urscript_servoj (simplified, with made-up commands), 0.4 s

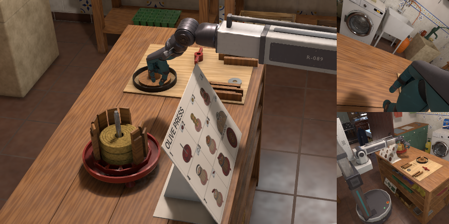R joints 5 91 112 -10 -55 25, 752 -72 164, 3 8 -100, 90 -43 -1, 4, tips 15 31 122, 15 64 123, 6 36 86, -8 32 78, -18 32 70. Torso joints 712. Base. Camera 286 1400 1137, 23 -78 -58, -97 -25 -5
servoj([0.0936, 1.5892, 0.112, -0.1681, -0.9653, 0.4322])
rq_move(245)
set_thumb([0.015, 0.031, 0.122])
set_index([0.015, 0.064, 0.123])
set_middle([0.006, 0.036, 0.086])
set_ring([-0.008, 0.032, 0.078])
set_little([-0.018, 0.032, 0.070])
set_torso([0.712])
set_base([0.000, 0.000, 0.0000])

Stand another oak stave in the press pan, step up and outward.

servoj([0.2366, 1.5588, 0.068, -0.2755, -0.9628, 0.6447])
rq_move(244)
set_index([0.015, 0.065, 0.123])
